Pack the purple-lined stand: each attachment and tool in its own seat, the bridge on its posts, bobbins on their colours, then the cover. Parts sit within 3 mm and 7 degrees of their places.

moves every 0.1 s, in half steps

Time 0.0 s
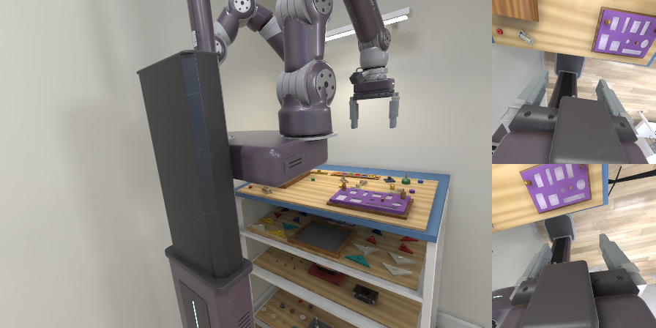C514 R591528428500600500571500430094e551420401 L551532474500600500572500431094e502426463

R497498500 L497498500
B500500498
B499500493
B498500486
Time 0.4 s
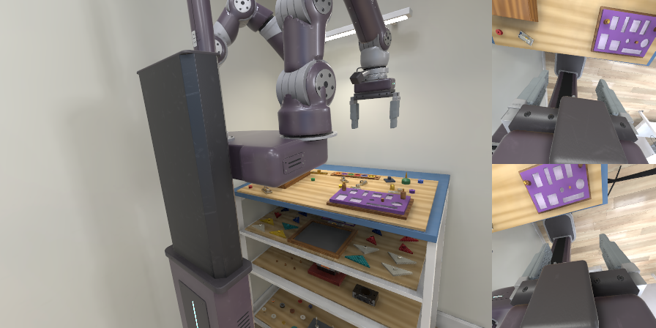C514 R592528427500600500570500429094e551420401 L551532474500600500571500430094e502426463

B497501478
B496501471
B495501464
B494501457
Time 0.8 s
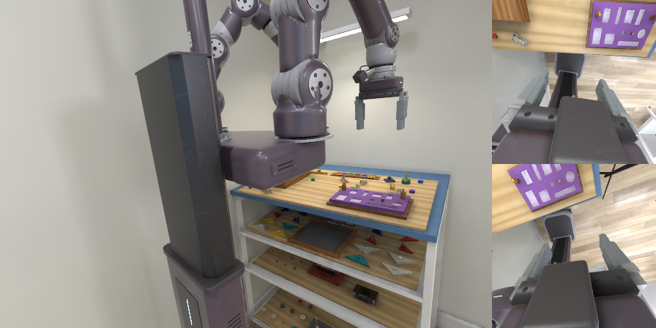C514 R591528418500600500565500424094e548420395 L554532468500600500566500425094e505426461

B493502451
B492502445
B491502440
B491503434
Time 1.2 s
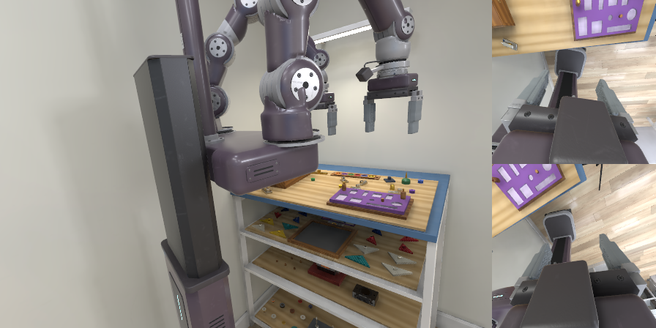C514 R588528400500600500552500415094e542420384 L559532455500600500553500415094e509426456

B490503429
B490503425
B489503422
B489503419
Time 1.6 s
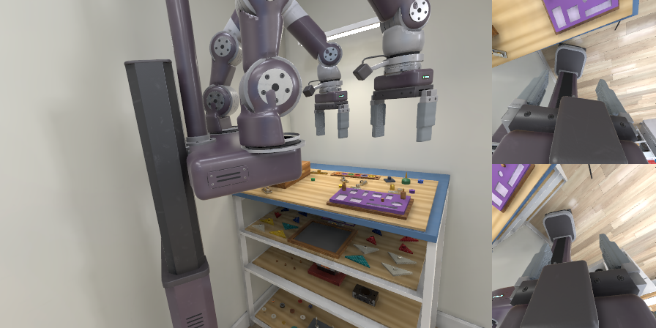C514 R578528374500600500530500405094e531420371 L564532434499600500531500405094e514426449

B488503416
B488503415
B488504414
B488504413
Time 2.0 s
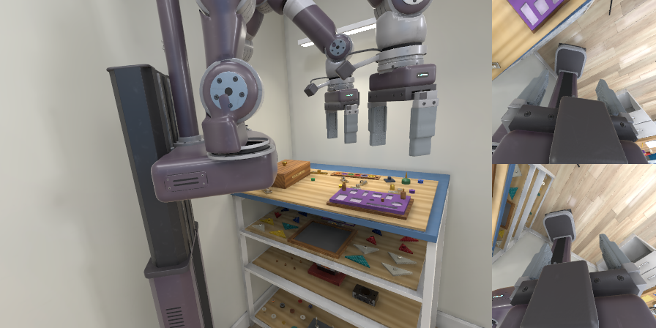C514 R563528353500600500508500400094e515420360 L563532415500600500510500400094e518426439

B488503412
B488503413
B488503415
B488503416
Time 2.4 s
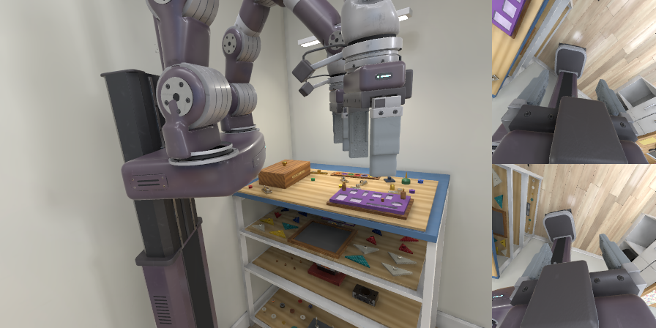C514 R539528332500600500480500402094e496420352 L556532392500600501481500402094e519426428

B489503419
B489504421
B490503426
B490502431
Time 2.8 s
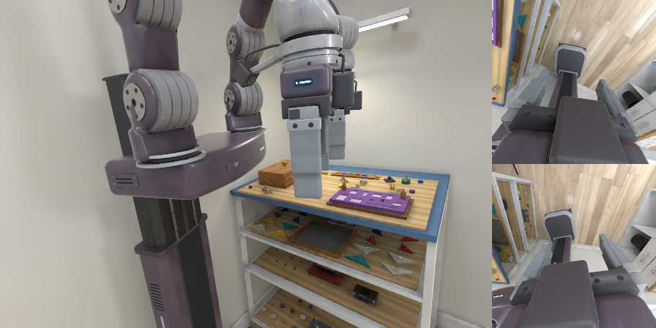C514 R516528321500600500458500409094e479420350 L545532375500600501460500408094e518426418

B491502434
B491503440
B492502446
B493502451
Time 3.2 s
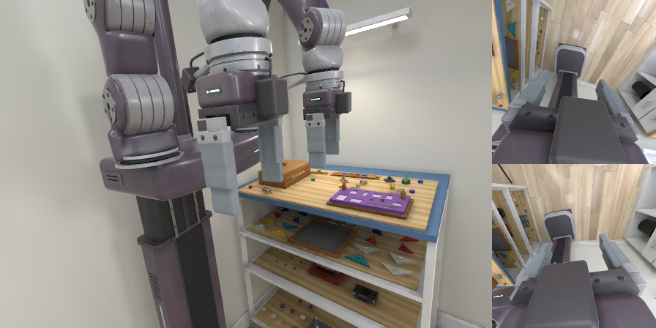C514 R496528316500600500444500417094e464420351 L535532364500600501445500417094e516426411

B495501458
B495501464
B496501472
B497501479
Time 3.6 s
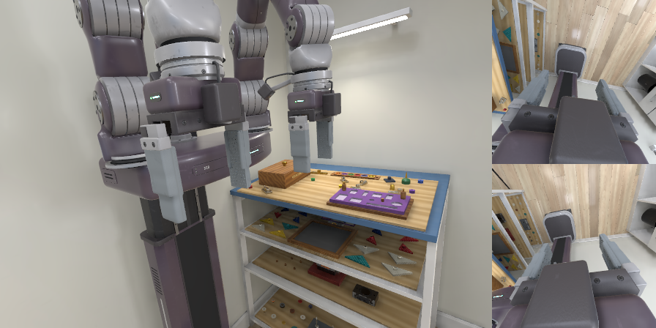C514 R486528314500600500436500423094e456420353 L529532359500600501437500422094e514426407

B498500487
B499500494
hold
hold
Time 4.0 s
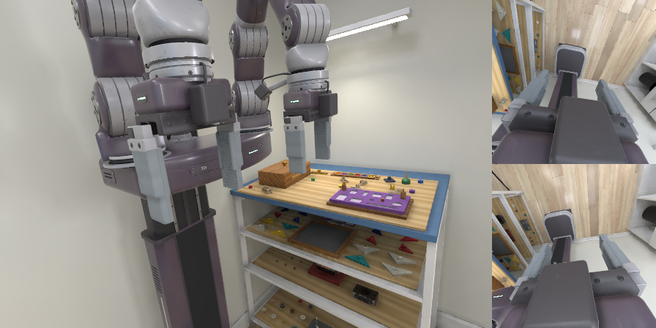C514 R483528314500600500434500425094e454420353 L527532358500600500436500424094e513426406

L514500524500498500500
L528498549500496500500
L546498576500492500500
L558498596500490500500
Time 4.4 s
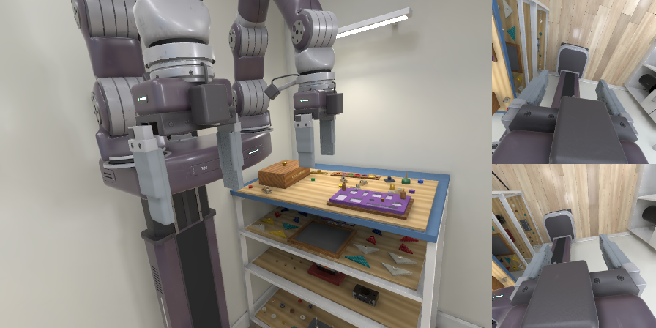C514 R484528314500600500434500424094e454420353 L534532369500600500439500421094e515424411

L566500608500488500500
L566500611501486499500
L569500611501486499500
L569500611501484499500
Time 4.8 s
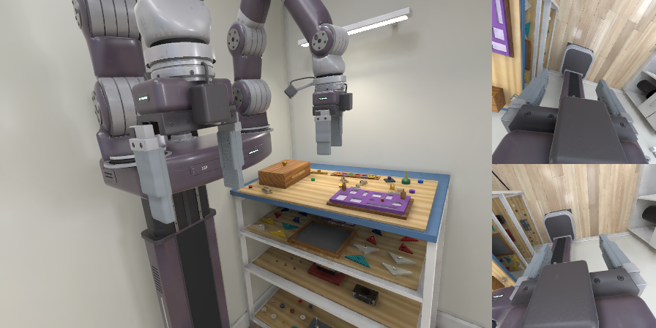C514 R484528315500600500434500424094e454420353 L548532392499600499446499416094e518421423

L570504612503484497500
L569506611503484497500
L569510611503482497500
L569514611503482497500
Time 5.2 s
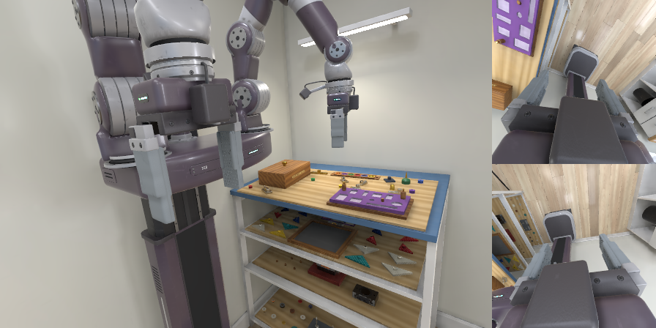C514 R484528315500600500434500424094e454420353 L562534415499600499457499410094e523421432

L569518611503482497500
L569520611504482498500
L567524610504480498500
L567528610503480497500
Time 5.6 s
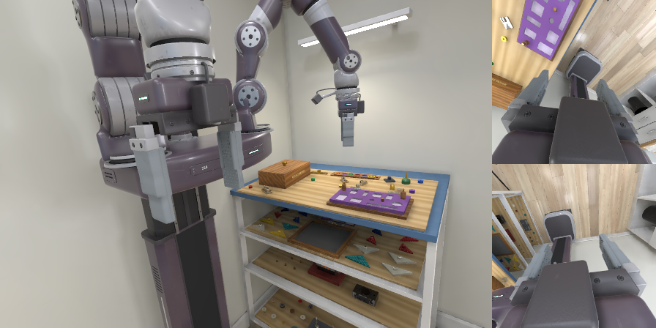C514 R484528315500600500434500424094e454420353 L576539437499600499470499405094e534424439

L567530607503482497500
L567534607503482497500
L566542605503482500500
L564546604503482500500
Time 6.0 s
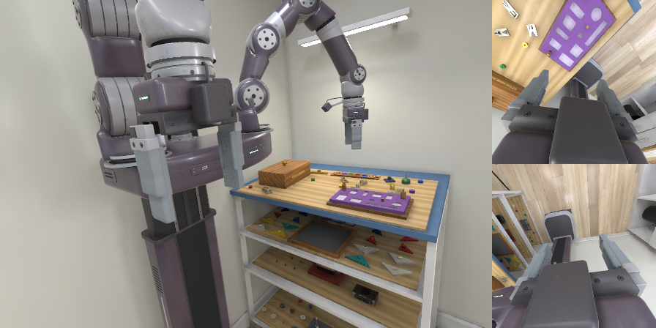C514 R484528315500600500434500424094e454420353 L588546456499600499481499402094e547432449

L563552603503482497500
L561558598503484497500
L557566594503484497500
L554574589503484497500
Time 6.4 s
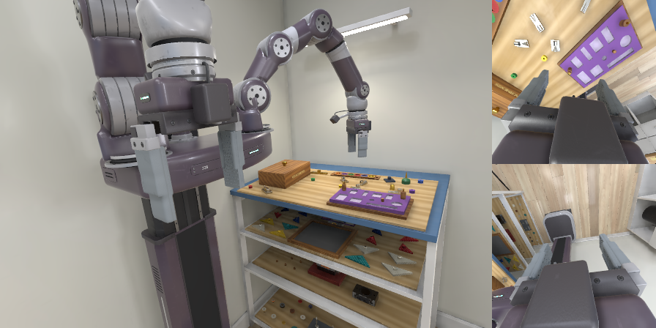C514 R484528315500600500434500424094e454420353 L601559477499600499493499400094e560446462

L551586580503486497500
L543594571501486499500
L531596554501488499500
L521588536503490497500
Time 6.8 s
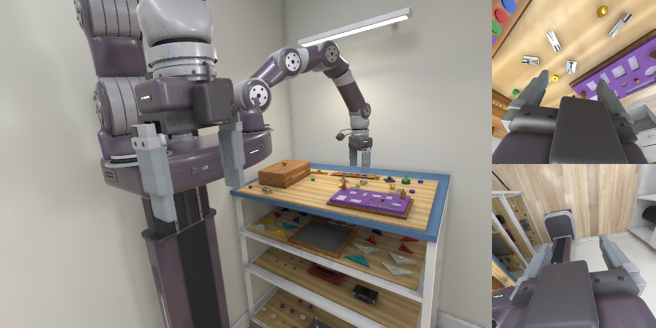C514 R484527315500600500434500424094e454420353 L610580492498600499504499400094e569467472

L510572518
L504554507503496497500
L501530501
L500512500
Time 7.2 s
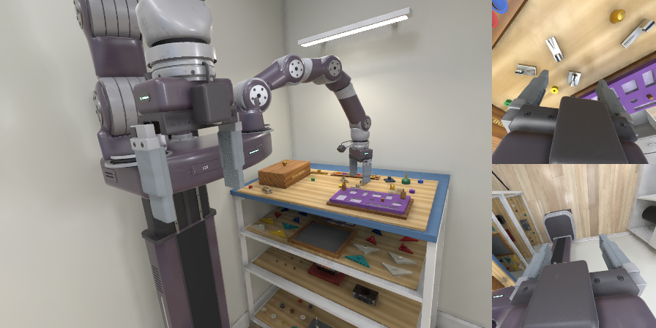C514 R484528315500600500434500424094e454420353 L611590494499600500506500400094e572478474

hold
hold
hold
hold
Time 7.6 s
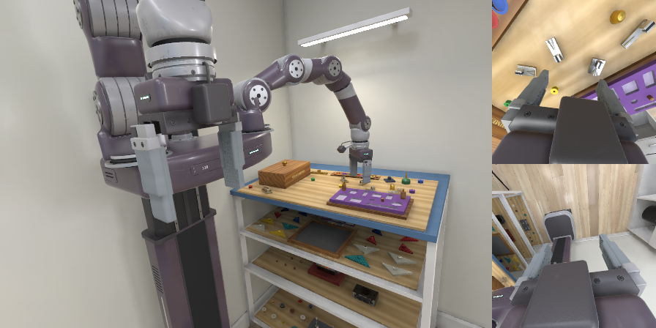C514 R484528315500600500434500424094e454420353 L611591494500600500506500400094e572478474

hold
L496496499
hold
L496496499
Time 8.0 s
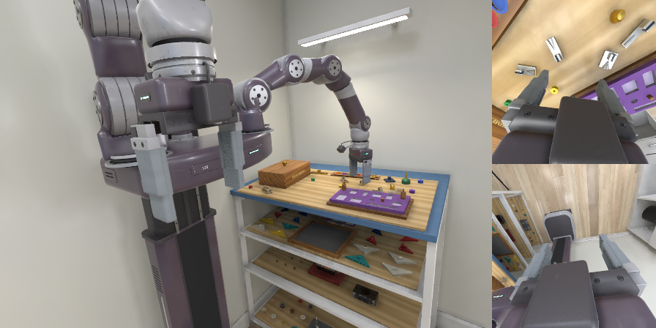C514 R484528315500600500434500424094e454420353 L611590494500600500506500400094e572478474

hold
hold
L515498481500500500460
L534496461500500500460
L549498442500502500462
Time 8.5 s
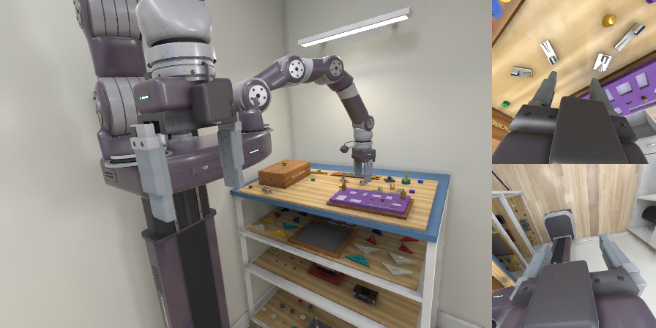C514 R484527315500600500434500424094e454420353 L614590490499600500506500400054e573479472

L555498436
L546500445
L535498459
L518500478
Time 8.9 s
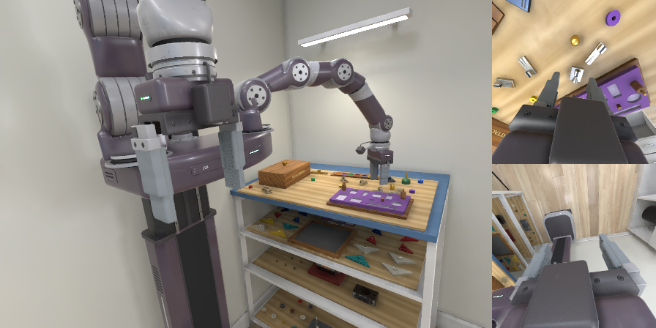C514 R484528315500600500434500424094e454420353 L624591479499600500505500400054e577483464

hold
L497498500
hold
hold
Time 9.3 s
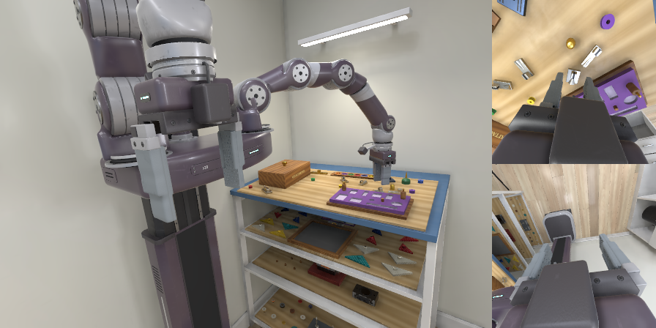C514 R484528315500600500434500424094e454420353 L625591478500600500505500400042e578484463

hold
hold
hold
L497516500500504500486
L497536500500506500500
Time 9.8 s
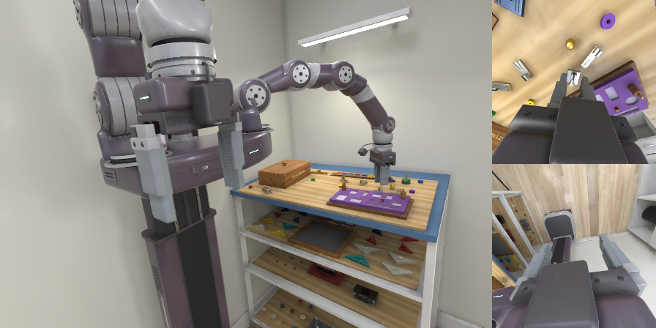C514 R484528315500600500434500424094e454420353 L625593478499600500504500400028e578485463

L499542499500506500500
L499532499
L497518500
L497504500
